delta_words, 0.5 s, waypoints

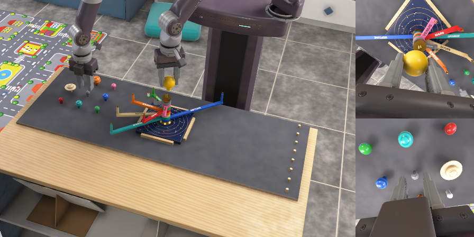R -300 1092 1392, 1 100 0, -94 1 33, 31. L 13 959 1265, 0 100 0, -97 0 -25, 41. Base. Camera 1156, 3 67 75, 100 -5 0

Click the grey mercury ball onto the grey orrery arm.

R down 36 away 4 cw 15 L left 6 down 16 near 12 cw 1 close 10 B500500500
